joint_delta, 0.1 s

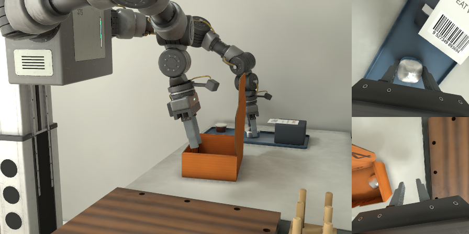R joints 103 25 -118 118 -65 -15 2, 501 -184 146, 26 0 -97, -1 -100 0, 30. L joints 88 39 -126 65 -48 7 -45, 624 455 26, 16 4 -99, 22 -97 0, 57. Torso joints 776. Base. Camera 679 -1144 410, -23 95 -20, 97 23 0

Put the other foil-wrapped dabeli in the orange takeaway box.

L507503501507494499501498 B500500500
